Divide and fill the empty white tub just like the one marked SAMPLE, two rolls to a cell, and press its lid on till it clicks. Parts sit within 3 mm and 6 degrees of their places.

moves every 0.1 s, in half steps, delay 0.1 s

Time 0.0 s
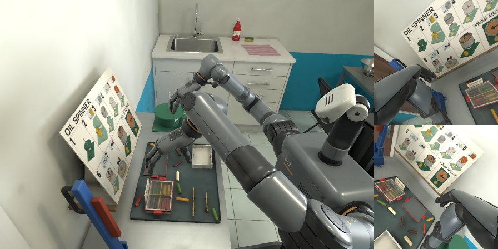C536 R503643475500600500402500482096t517487622i529606624m506607625r482607621e588654509 L491631381500600500598500517096t517513622i529394623m506393625r482393621e558597307

hold
R500496500 L500498500
R500488500e500488500 L500490500e500490500
R500478500e500478500 L500478500e500476500
R502468499e502468499 L502466499e500464500
R502458499e500460500 L502458499e500460500
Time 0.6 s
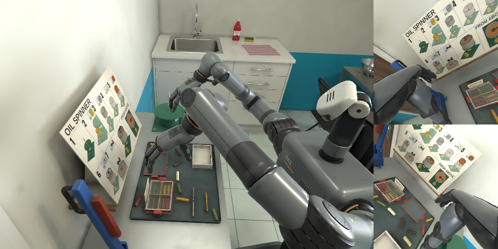C536 R503639476500600500402500482096t517487622i529606624m506607625r482607621e588651509 L491627381500600500598500517096t517513622i529394623m506393625r482393621e558594307

R502448499e497452499 L502448499e501456502
R500448500e496452500 L500448500e501456502
R500454500e498456501 L500454500e501458502
R500462500e500462500 L500462500e500462500
R500464500e500462500 L500462500e500462500
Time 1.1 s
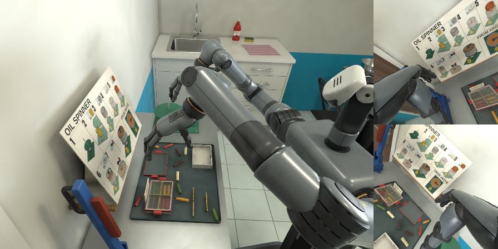C536 R503626475500600500402500482096t517487622i529606624m506607625r482607621e588639509 L491614381500600500598500517096t517513622i529394623m506393625r482393621e558583307

R500462500e502462499 L500462500e500460500
R500460500e500460500 L500460500e500460500
R500460500e500460500 L502462499e499460498
R502460499e500460500 L502460499e499460498
R502458499e500458500 L500458500e500458500
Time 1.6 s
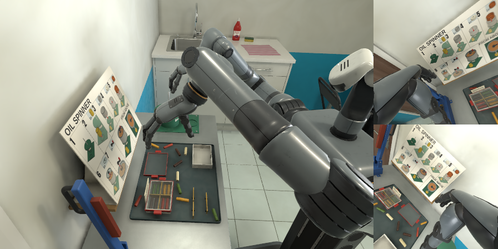C536 R503616476500600500402500482096t517487622i529606624m506607625r482607621e588628509 L492604381500600500598500517096t517513622i529394623m506393625r482393621e558572307

R500458500e500458500 L500458500e500458500
R500456500e500456500 L500456500e500456500
R500454500e500456500 L500454500e500456500
R500456500e500456500 L500456500e500456500
R500458500e500458500 L502458499e500458500
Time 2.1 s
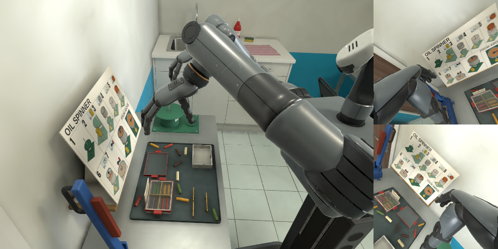C536 R503603476500600500402500482096t517487622i529606624m506607625r482607621e588614509 L491591381500600500598500517096t517513622i529394623m506393625r482393621e558558307

R500460500e500460500 L502460499e500460500
R502462499e500462500 L500462500e500460500
R501466497e503464501 L500466500e499460498
R499476498e504470500 L500476500e498466496
R500488500e504484500 L499488498
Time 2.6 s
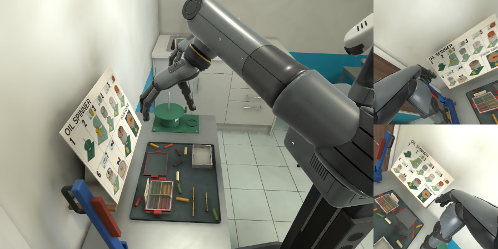C536 R503594475500600500402500482096t517487622i529606624m506607625r482607621e588606509 L492582381500600500599500517096t517513622i529394623m506393625r482393621e558549307

hold
hold
hold
hold
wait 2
Rr501492501
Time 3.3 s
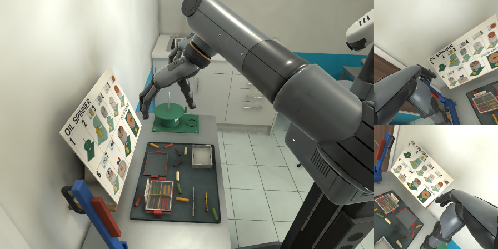C536 R503593475500600500402500482096t517487622i529606624m506607625r482607621e588604508 L491581381500600500598500517096t517513622i529394623m506393625r482393621e558547306

Rr503463497
Rr505438472
Rr504446451
Rr502472455
hold
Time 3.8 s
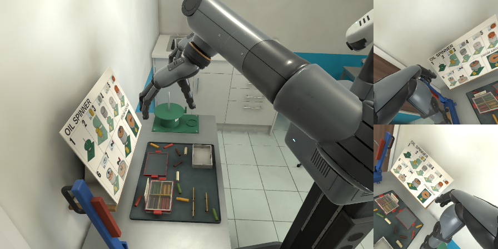C536 R503593475500600500402500482096t517487622i529606624m506607625r487540578e588604508 L491581381500600500598500517096t517513622i529394623m506393625r482393621e558547306

Rr500498492
Rr500500495
R496510493t500505502i499495501m500494500r500501495
R491530478t500511502i499489501m500489500
R483552462499502503500t500511502i499489501m500488500
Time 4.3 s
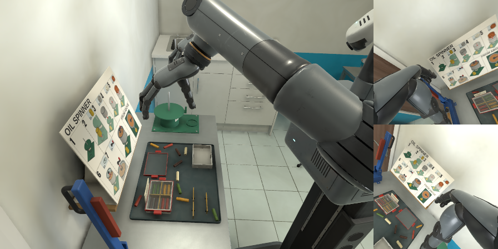C536 R502595474500600500402500482096t517489623i529602624m506604625r487540567e588604508 L491581381500600500598500517096t517513622i529394623m506393625r482393621e558547306

R476570449499504503500t500510500i499488500m500488500
R472582440499504503500t500510500i499489500m500488500
R471584439500504504500t500510500i499489500m500488500
R471584439500504504500t500512500i499489500m500488500
R473584438498504505500t500511500i499489500m500488500
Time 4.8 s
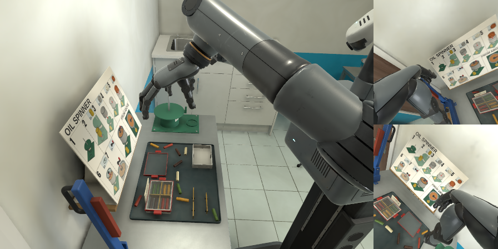C536 R495615460498600501401498486061t517507624i527584625m506584625r487540566e590606508 L491581381500600500598500517096t517513622i529394623m506393625r482393621e558547306

R473584438498504505500t500509500i499488500m500488500e485472501
R471584439497504504500t500509500i499488500m500488500
R471586439499504503500t500509500i499488500m500488500
R470584441500504504500t500510500i499494500m500495500e447494489 Le502500499
R473584442498504505500i500498500e445556481
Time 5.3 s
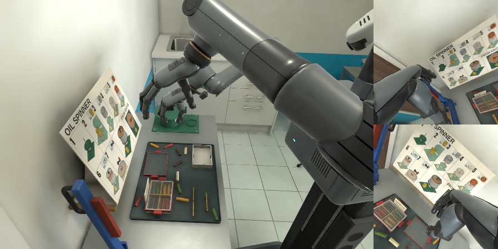C536 R488639444496600501401496489027t517522624i525565625m506565625r487540566e583597508 L491581381500600500598500517096t517513622i529394623m506393625r482393621e558547307

R475586439498504505500t500509498i500494498m500494498r500500499e448592473
R489588438498504505500t500502500i500499500m500498500r500500501e459590467
R509588439498504505500t500503499i500498499m500499499r500500501
R530586444500504504500t501514496i500494498m500495498r500500499
R545584452500504504500t500501500i500501500m500501500r500501500
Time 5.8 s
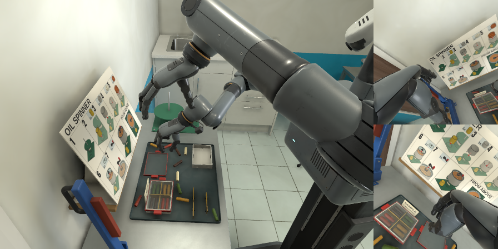C536 R486663428492600500401492493016t517530623i525562624m506563624r487540567e571616501 L491581381500600500598500517096t517513622i529394623m506393625r482393621e558547307

R555582458499504503500t500504499i500499500m500498500r500500499
R559580461499504503500t499494502i500504501m500503501r500500501
R559578461500504504500m500502501
R560580460500504504500
R558578459499504503500i500501501e529548474
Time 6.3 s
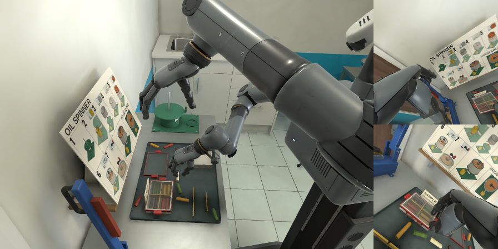C536 R503687415488599501401488497015t517531623i525562624m506563624r487540567e579637493 L491581381500600500598500517096t517513622i529394623m506393625r482393621e558547307

R555572463499504503500e525540474
R544558471
R530540480
R519524488500500500500
R510512493
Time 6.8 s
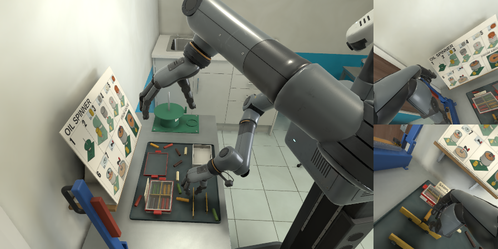C536 R514701408487599501401487499016t516531623i525563625m506563624r487540567e584645488 L491581381500600500598500517096t517513622i529394623m506393625r482393621e558547307

R505506497
hold
hold
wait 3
R501514502
R503526501502502499500
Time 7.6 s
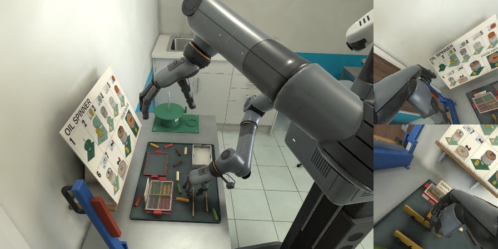C536 R514702408487599501401487499016t516531623i525563625m506563624r487540567e585645487 L491581381500600500598500517096t517513622i529394623m506393625r482393621e558547307

R504526500
R502520499
R500514500
R500508500t500502500i500496499m500497500
R500504500t500505500i499494499m500495500
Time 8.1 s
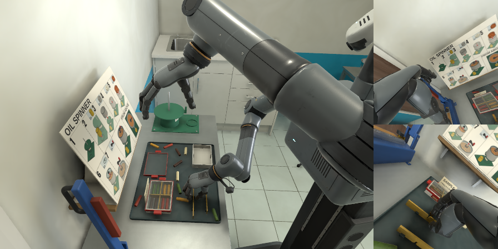C536 R515708408487599502401487500016t516531623i525563625m506563624r487540567e586647486 L491581380500600500598500517096t517513622i529394623m506393625r482393621e558547307

R497502499m500495500
R496500500t500504500i500496500m500495500
R496498500t500504500i500497500m500495500
Rt500504500i500497500m500495500
Rt500504500i500496500m500495500
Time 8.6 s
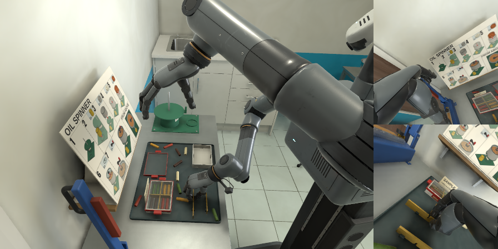C536 R514708408487599502401487499002t517537624i524556624m506555625r487540567e585647486 L491581381500600500598500517096t517513622i529394623m506393625r482393621e558547307

R500500500t500499500i500496500m500499500
Rt501507498i500498499m500496498r500500499
Rt503522491i499492496m500490494r500500497
Rt505535483i499486493m500485491
R500496500t506536480i499484492m500483490r500500497
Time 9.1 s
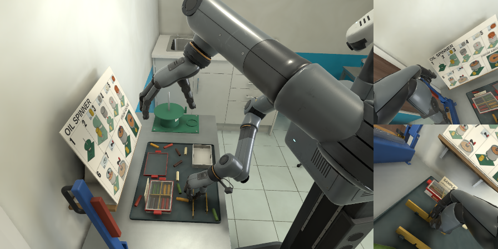C536 R514708408487599502401487499000t516538623i524554624m506553624r487540566e585647486 L491581381500600500598500517096t517513622i529394623m506393625r482393621e558547307

R500478509i499483492m500483490r500500497
R503462523r500500497
R510466555502500499500r500500497e513452547
R516480584t506534481r500500497e524430564
R518486601503500501500e534416566
